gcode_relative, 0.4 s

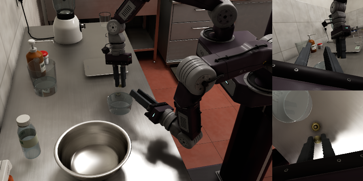R 494 -201 42, -1 32 -95, 81 -55 -19, 20. L 467 13 142, 54 -82 18, -71 -56 -44, 34. Camera 672 862 786, -19 -79 -59, -98 21 2

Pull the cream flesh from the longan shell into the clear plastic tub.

T1 G91 G1 X8.4 Y11.5 Z2.6 A-4.9 B2.1 C-0.7 S18.9
